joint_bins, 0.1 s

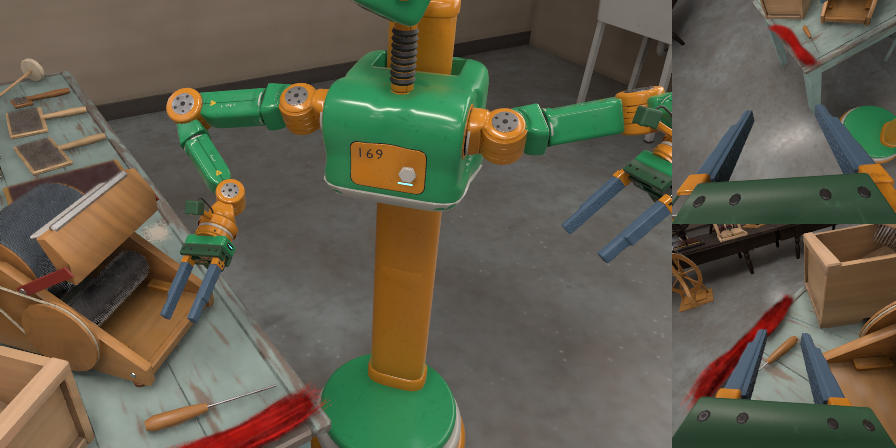R joints 60 86 -100 133 -21 -48 -63, 425 -258 158, 91 3 -42, -7 -97 -21, 44. L joints 64 115 -45 92 -33 87 -75, 290 325 347, 47 -60 -65, -86 -48 -18, 80. Torso joints 657. Camera 1038 221 827, -78 -27 -56, -33 95 -1

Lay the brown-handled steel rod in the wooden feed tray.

130 108 131 122 145 106 125 140 128 128 128 128 128 128 128 255 128
